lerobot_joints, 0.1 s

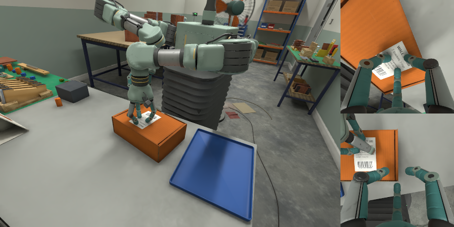R joints 110 27 -107 136 -138 96 23, 430 -88 154, 44 1 -90, -45 -86 -24, 42, tips 0 -29 147, 25 15 146, -25 14 147. L joints 97 14 -101 86 -113 98 42, 522 23 101, 0 0 -100, 100 1 0, 33, tips 0 26 147, 21 -12 147, -21 -11 147. Torso joints 257. Base. Camera 888 412 476, -69 -47 -55, -60 79 8
{"right_j1.pos": 109.6, "right_j2.pos": 26.7, "right_j3.pos": -106.7, "right_j4.pos": 135.7, "right_j5.pos": -137.9, "right_j6.pos": 96.1, "right_j7.pos": 23.1, "right_grip.pos": 30, "right_thumb_x.pos": 0.0, "right_thumb_y.pos": -29.0, "right_thumb_z.pos": 146.7, "right_index_x.pos": 25.3, "right_index_y.pos": 14.6, "right_index_z.pos": 146.5, "right_middle_x.pos": -25.4, "right_middle_y.pos": 14.4, "right_middle_z.pos": 146.7, "left_j1.pos": 96.6, "left_j2.pos": 13.6, "left_j3.pos": -100.8, "left_j4.pos": 85.9, "left_j5.pos": -113.0, "left_j6.pos": 97.7, "left_j7.pos": 42.2, "left_grip.pos": 23, "left_thumb_x.pos": 0.0, "left_thumb_y.pos": 25.8, "left_thumb_z.pos": 147.4, "left_index_x.pos": 21.0, "left_index_y.pos": -11.8, "left_index_z.pos": 147.3, "left_middle_x.pos": -20.9, "left_middle_y.pos": -11.3, "left_middle_z.pos": 147.1, "t1.pos": 257.1, "forward.pos": 0.0, "left.pos": 0.0, "turn_left.pos": 0.0}

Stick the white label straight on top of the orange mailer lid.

{"right_j1.pos": 112.4, "right_j2.pos": 37.8, "right_j3.pos": -107.5, "right_j4.pos": 136.5, "right_j5.pos": -132.0, "right_j6.pos": 93.1, "right_j7.pos": 12.5, "right_grip.pos": 31, "right_thumb_x.pos": 0.0, "right_thumb_y.pos": -29.3, "right_thumb_z.pos": 146.7, "right_index_x.pos": 25.9, "right_index_y.pos": 14.7, "right_index_z.pos": 146.5, "right_middle_x.pos": -25.9, "right_middle_y.pos": 15.5, "right_middle_z.pos": 146.7, "left_j1.pos": 97.6, "left_j2.pos": 15.1, "left_j3.pos": -99.9, "left_j4.pos": 92.3, "left_j5.pos": -113.2, "left_j6.pos": 98.4, "left_j7.pos": 46.2, "left_grip.pos": 31, "left_thumb_x.pos": 0.0, "left_thumb_y.pos": 33.5, "left_thumb_z.pos": 148.6, "left_index_x.pos": 26.0, "left_index_y.pos": -15.8, "left_index_z.pos": 147.3, "left_middle_x.pos": -23.4, "left_middle_y.pos": -13.1, "left_middle_z.pos": 146.6, "t1.pos": 257.2, "forward.pos": 0.0, "left.pos": -0.2, "turn_left.pos": 0.0}
